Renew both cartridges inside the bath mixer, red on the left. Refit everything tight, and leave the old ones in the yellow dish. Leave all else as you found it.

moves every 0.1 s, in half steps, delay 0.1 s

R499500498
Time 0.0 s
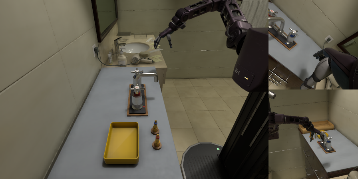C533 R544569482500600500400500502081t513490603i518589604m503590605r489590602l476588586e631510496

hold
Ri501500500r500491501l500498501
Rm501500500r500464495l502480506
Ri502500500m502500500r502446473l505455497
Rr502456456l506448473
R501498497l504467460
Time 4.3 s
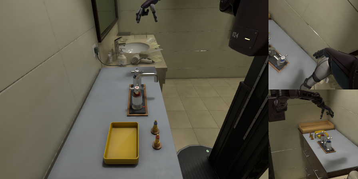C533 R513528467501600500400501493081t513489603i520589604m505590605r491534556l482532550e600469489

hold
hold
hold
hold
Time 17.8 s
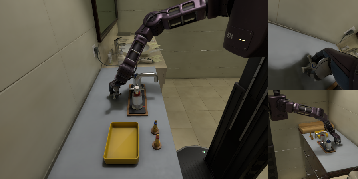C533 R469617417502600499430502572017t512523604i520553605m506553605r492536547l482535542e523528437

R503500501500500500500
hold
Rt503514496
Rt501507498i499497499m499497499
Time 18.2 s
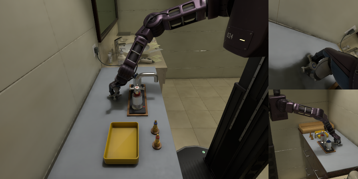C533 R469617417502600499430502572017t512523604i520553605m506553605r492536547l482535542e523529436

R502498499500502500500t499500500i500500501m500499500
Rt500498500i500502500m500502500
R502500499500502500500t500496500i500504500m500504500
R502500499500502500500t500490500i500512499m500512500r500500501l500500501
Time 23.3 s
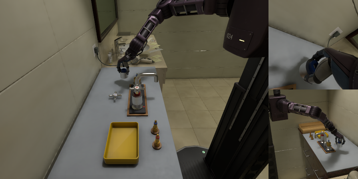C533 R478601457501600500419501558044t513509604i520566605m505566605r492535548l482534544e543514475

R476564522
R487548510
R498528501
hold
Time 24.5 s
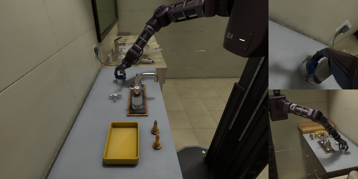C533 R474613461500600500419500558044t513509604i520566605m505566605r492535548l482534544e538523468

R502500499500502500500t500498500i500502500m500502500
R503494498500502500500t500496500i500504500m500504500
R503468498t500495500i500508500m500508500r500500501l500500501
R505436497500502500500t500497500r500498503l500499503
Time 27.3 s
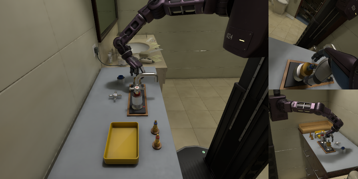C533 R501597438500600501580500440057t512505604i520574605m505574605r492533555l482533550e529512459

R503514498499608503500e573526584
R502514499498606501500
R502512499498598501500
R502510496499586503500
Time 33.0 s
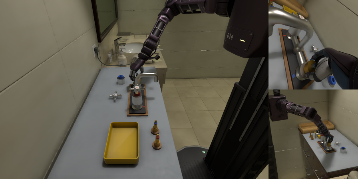C533 R501601438500600501417500444032t513517604i521561606m505562605r492536547l482535543e556512485

R503500498499564498500t500496500i500505500m500505500
R502498499498594501500t500491500i499509500m500509500r500500503l500500501
R501496497499612503500t500494500i498508500r500499503l500499504
R500496496499616503500t500498500i499504500m500502500r500501504
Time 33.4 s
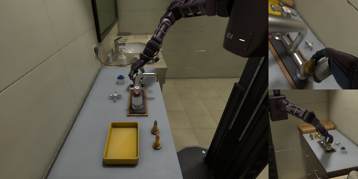C533 R501602439501600500402501480043t513512604i521566606m505568606r492535548l482535543e559519486

R500498496501608502500i500499500m500498500r500499505l500499502
R501500494500598500500l500500501e444524455
R503502493500586500500t500501500l500500501e418478443
R501500494502572499500r500500502e404442432
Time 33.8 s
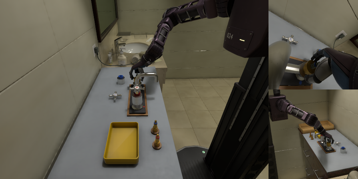C533 R501602438500600499414500551048t513509604i520570606m505570606r492534554l482534547e551527479

R500496500502564499500l500500501e411430428
R499496503502562499500l501499503e427438432
R501496502502572499500e438450430
R501498502502592499500e443464423
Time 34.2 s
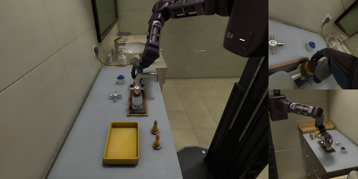C533 R501602438499600499445500584047t513510604i520569606m505569606r492534555l482533548e535516467

R500496500502610499500e453478428
R502498499501616497500e465488437
R502496499501616497500e474494450
R502496499500618500500e481496458
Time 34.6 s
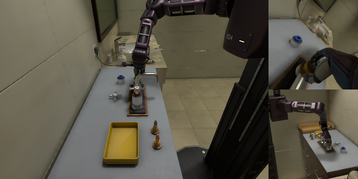C533 R501602438499600500510500599047t513510604i520569606m505569606r492534556l482533550e526511453

R501500497500618500500e485510469
R501496497500616500500e493508481
R503500498500616500500e500514496
R502496499500616500500e503512505
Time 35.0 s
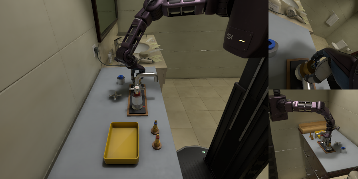C533 R501602438500600500578500562047t513510604i520569606m505569606r492534556l482533550e523512447

R502498499498616501500
R501498497498614501500
R503498498498614501500
R502498499500614500500
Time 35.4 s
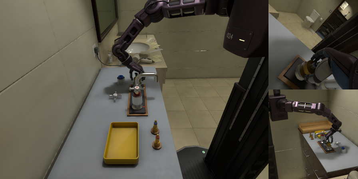C533 R501602438500600500599500488047t513510604i520569606m505569606r492534556l482533550e525515451

R502498499500616500500e548510578
R503500498498616501500e566512591
R504498500498616501500
R504496500498616501500
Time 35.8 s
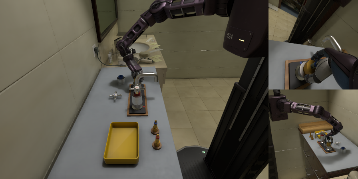C533 R501602438500600501562500422047t513510604i520569606m505569606r492534556l482533550e534517465

R502496496499614503500e577494575
R502498496499614503500
R502496496499592503500
R502494496499550503500
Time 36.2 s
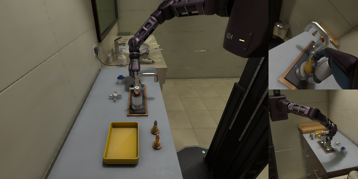C533 R501602438501600501488501401047t513510604i520569606m505569606r492534556l482533550e548515479

R501496494498516501500
hold
R501500497
Rt500505500i500495500m500494500
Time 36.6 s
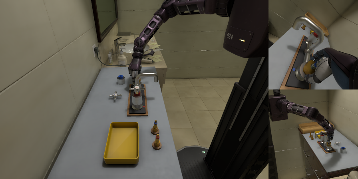C533 R501601438501600500466500406047t513510604i520569606m505569606r492534556l482533550e551513482

R502500499501498502500
R502498499501496502500t500505500i500495500m500494500
R502498499500494500500t500504500i500494500m500494500
R502500499500492500500t500504500i500494500m500494500
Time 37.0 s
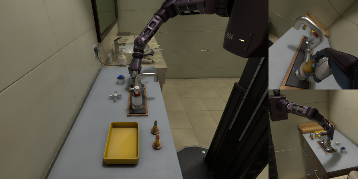C533 R501601438500600500467500406038t513514605i520564606m505564606r492534556l482533550e551514482

R502500499500484500500t499500500i499498499m500498499
R502500499500472500500t500508499i499496499m500496498r500500499l500500499
R502500499502438499500t501516497i499492498m500492497r500500497l500500498
R502500499502406499500t502522495i499488498m500489497
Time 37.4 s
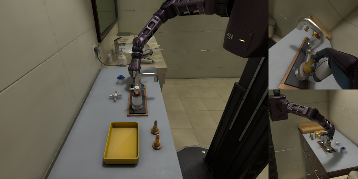C533 R501601438500600500474500403036t513514605i520562606m505562606r492534556l482533550e550515481

R503498498500388500500t502520495m500489497l501500498
R503498498500384500500t502520494i499487497m500488496r500500498l501500498
R503498498500384500500r500500498
R503498498502382499500r500500498l500500498
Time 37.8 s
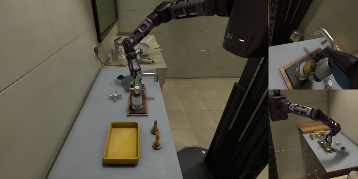C533 R501602438500600500544500410032t513516604i520562606m505561605r492534553l483533548e540519471

R503500498502384499500t501521495m500489497r500500498l500500498e441486416
R503498498500384500500e441462412
R502498499501384502500m500491497r500500498l500500498e450456420
R502498499501384502500
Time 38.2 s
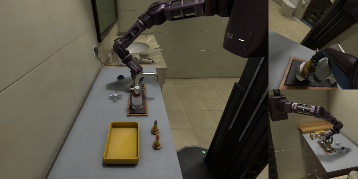C533 R501602438500600500595500468032t513515604i520561605m505560605r492533550l483533545e528517455

R502498499502384499500
R500498500502382499500i498489498m500490497r499501499l500501499e484466463
R500498500500384500500
R502498499500384500500
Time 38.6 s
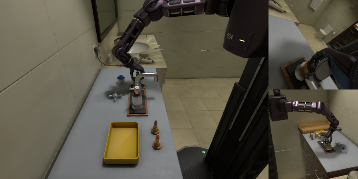C533 R501601438500600500593500536032t513516604i520561605m505560605r492533549l482533544e523511445

R502498499500386500500
R502498499500386500500t503522495r500501499l500501499
R502498499500384500500
R502498499501384502500e522500555
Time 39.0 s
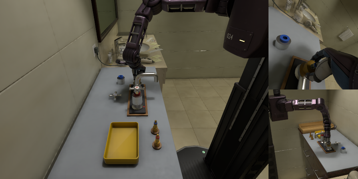C533 R501601438501600500532500595032t512516604i520561605m505560605r491535548l482534543e522505444

R501498497499384503500e530504568
R501500497498386501500e539508577
R501498497498384501500t500522494r500501499e549512587
R501498497500384500500e562516593
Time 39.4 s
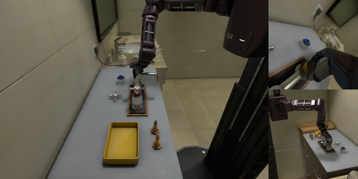C533 R501601439500600500455500589032t514516605i520561606m505560605r491535547l482535543e527505456

R502500496498384501500
R503500493498388501500
R504500495498404501500
R503498498501422502500e612568586
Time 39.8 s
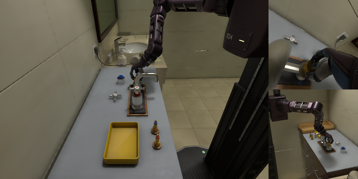C533 R501601438501600500405501532032t513517604i520562606m505561605r492536547l482535542e540507472

R503498501498434501500e593554562
R501498502500434500500e559526534
R502500499499424498500e533502519
R503500498499414498500
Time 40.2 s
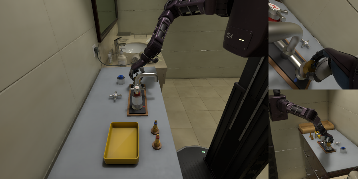C533 R501601438500600501402500482032t512517604i520562606m505562606r492536547l482535542e556516484

R502498499498436501500
R500498500498470501500
hold
hold
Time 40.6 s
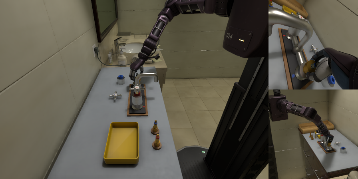C533 R501601438500600500417500444032t512517604i520562606m505561606r492536547l482535542e556512485

hold
R502498499500502500500t501512497i499492498m500493498e510508505
R503498498500506500500t500502500i500499500m500499500
R503500498500518500500t500498500i500502500m500502500
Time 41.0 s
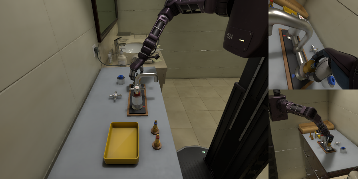C533 R501601438500600500417500444033t512516604i520562606m505561606r492536547l482535542e556512485

R503500498500534500500t500497500i500504500m500504500
R503500498502564499500t501494500i500507500m500507500r500499501l500500501
R502498499502594499500m500506499l500499503
R499498498501612502500t501497500m500503499r500500504l500499505
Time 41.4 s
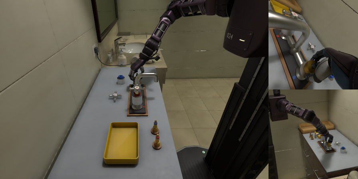C533 R501601438501600500407501464041t512513604i520566606m505566606r492536547l482535543e559517486

R498498497499616503500t500499500i500500499r500499504
R498500497501612502500r500499506l500500502e446532458
R500500496500604500500i500499500l500500501e430512447
R501500494502592499500r500500504l500500501e409470437
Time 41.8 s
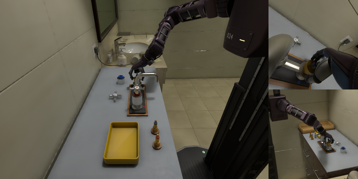C533 R501601438500600499407501537047t513510604i520569605m505569605r492534552l481534547e554525481

R501500497502576499500r500500502l501499502e401436427
R498496501504566500500l501499502e411430425
R499496503504564500500e431444430
R501496502503582498500e438458423
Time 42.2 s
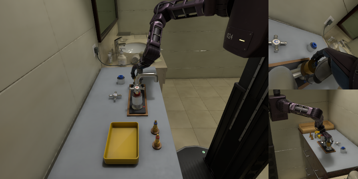C533 R501602438500600498436501577047t512509604i520568606m505569605r492534555l482533549e537517469

R501498502502600499500e446466425
R500496500502612499500e458478432
R500496500502616499500e470490444
R499494498501618497500e478494453
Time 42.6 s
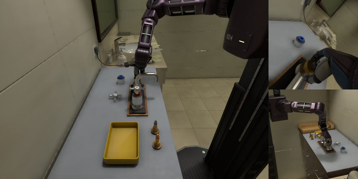C533 R501602438499600500498500600047t512509604i520568606m505569605r492534555l482533550e527511455

R501498497500618500500e483500461
R501498497500616500500e489508474
R500498500500616500500e496508486
R502498499500616500500e503512501
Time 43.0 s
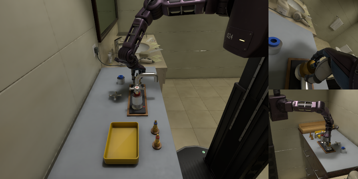C533 R501601438500600500570500571047t512509604i520568606m505569605r492534555l482533550e523511447

R502498499500614500500
R503498498500616500500e516520533
R502498499498614501500
R502498499498614501500
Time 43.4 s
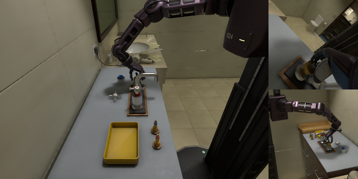C533 R501601438500600501600500500047t512509604i520568606m505569605r492534555l482533550e525514449

R502498499498614501500
R503498498500614500500e557512585
R503500498500616500500e571514592
R503498501499616503500
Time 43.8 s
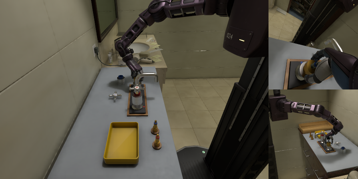C533 R501601438500600501571500430047t512509604i520568606m505569605r492534555l482533550e532516462

R502496499499616503500
R502496496499616503500
R502498496499612503500e569488558
R504496495497576502500
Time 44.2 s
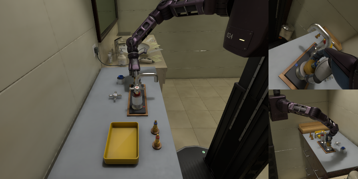C533 R501601439501600501500501400047t512509604i520568606m505569605r492534555l482533550e545515477

R502496496497534502500
hold
hold
R502498496
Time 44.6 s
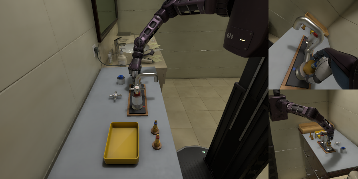C533 R501601439501600500466500406047t512509604i520568606m505569605r492534555l482533550e551514482

hold
hold
R501498497501498502500t500505500i500495500m500495500
R501498497501496502500
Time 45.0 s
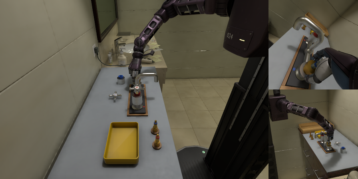C533 R501601438500600500466500406047t512509604i520568606m505569605r492534555l482533550e551514482

R501498497500494500500t500505500i500495500
R501498497500492500500t500504500i500494500m500496500
R502500499500486500500t500504500i500494500m500496500
R502500499500472500500t500499500i500499499m500496500
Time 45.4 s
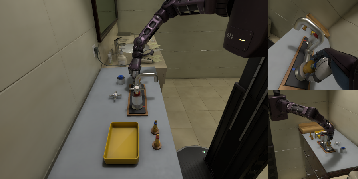C533 R501601438500600500470500405037t513514604i520563606m505564605r492534555l482533550e551514482

R502500499502440499500t500504500i499496499m500499500
R502500499502408499500t500512498i499493499m500495499r500500498l500501499
R502500499500388500500t501521495i499489498m500492497l500500498
R501498497500384500500t501521495i499488498m500491497r500500497l501500498
